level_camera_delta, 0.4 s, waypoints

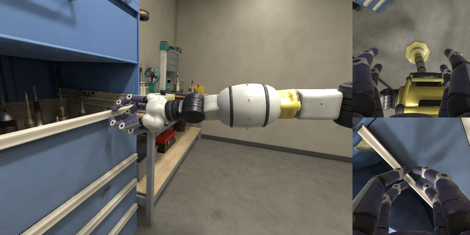R -240 176 697, -92 22 32, -4 77 -64, 5, tips 30 -15 235, 29 16 235, -29 27 238, -29 -23 237. L 102 -90 20, 0 100 0, 81 0 59, 202, tips 29 117 235, 29 -117 235, -29 -117 235, -29 117 235. Camera 310, 1 23 97, 100 -5 0

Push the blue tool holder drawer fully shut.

R500503498498500499501t500499500i500500500m500460480r500551472 L500500501500500500500
